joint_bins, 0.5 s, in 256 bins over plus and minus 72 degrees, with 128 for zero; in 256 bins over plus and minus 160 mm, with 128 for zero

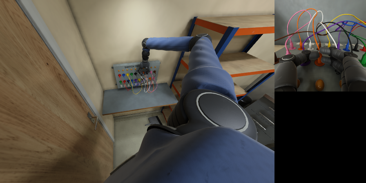R joints 93 73 -105 82 -75 1 45, 708 -755 253, 6 -2 -100, 58 81 1, 1, tips 0 -14 158, 15 7 160, -15 13 161. Torso joints 919. Base. Head -44 46. Camera 110 -65 915, 49 -48 -73, -70 -72 0

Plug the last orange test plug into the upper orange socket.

130 132 130 137 124 126 132 77 128 109 129 128 143 129 128 146 128 128 128 128 128 128 128
